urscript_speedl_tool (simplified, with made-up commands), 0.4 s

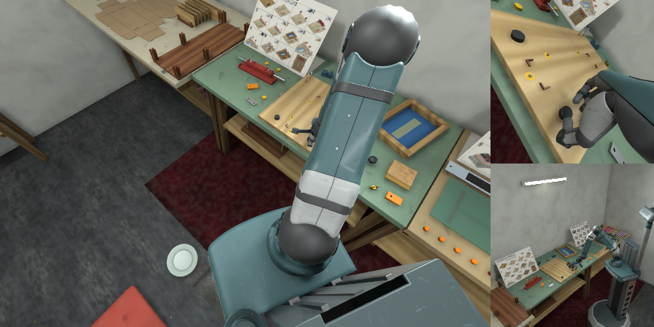R 270 752 557, 0 100 0, 35 0 94, 19, tips 17 24 106, 17 70 108, 6 44 74. Base. Camera 765, 0 86 50, 100 0 0

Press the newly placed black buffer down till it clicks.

speedl(in_tool([-0.003, 0.001, 0.002, 0.00, 0.00, 0.00]), a=5)
rq_move(225)
set_thumb([0.004, 0.013, 0.001])
set_index([0.003, -0.012, 0.000])
set_middle([0.000, 0.000, 0.000])
set_base([0.000, 0.000, 0.000])
